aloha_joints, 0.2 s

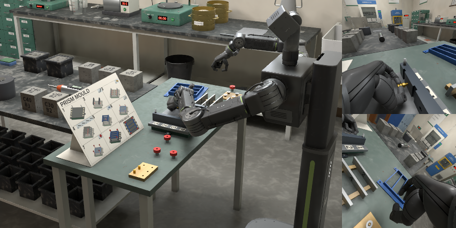R joints 84 79 -80 98 87 -57 4, 533 -405 956, 0 0 -100, 97 26 0, 11, tips 14 23 91, 14 56 91, 6 37 63, -8 34 56, -18 32 50. L joints 62 19 -72 83 41 -48 80, 612 -66 855, 1 -60 -80, -100 -1 0, 0, tips 15 -29 91, 15 -46 92, 5 -38 52, -9 -36 47, -19 -35 42. Torso joints 656. Base. Camera -427 1887 1815, 44 -80 -41, -88 -48 -1
[1.077, 0.337, -1.254, 1.452, 0.716, -0.832, 1.396, 0.00, 0.015, -0.029, 0.091, 0.015, -0.046, 0.092, 0.005, -0.038, 0.052, -0.009, -0.036, 0.047, -0.019, -0.035, 0.042, 1.472, 1.384, -1.401, 1.712, 1.516, -1.002, 0.075, 0.13, 0.014, 0.023, 0.091, 0.014, 0.056, 0.091, 0.006, 0.037, 0.063, -0.008, 0.034, 0.056, -0.018, 0.032, 0.050, 0.656, 0.000, 0.000, 0.000]

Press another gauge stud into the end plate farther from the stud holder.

[1.078, 0.329, -1.254, 1.449, 0.711, -0.835, 1.400, 0.00, 0.016, -0.035, 0.089, 0.017, -0.040, 0.088, 0.005, -0.038, 0.052, -0.008, -0.035, 0.047, -0.018, -0.035, 0.042, 1.472, 1.384, -1.401, 1.711, 1.517, -1.001, 0.074, 0.14, 0.015, 0.023, 0.091, 0.014, 0.055, 0.092, 0.006, 0.037, 0.062, -0.008, 0.034, 0.055, -0.018, 0.032, 0.050, 0.656, 0.000, 0.000, 0.000]
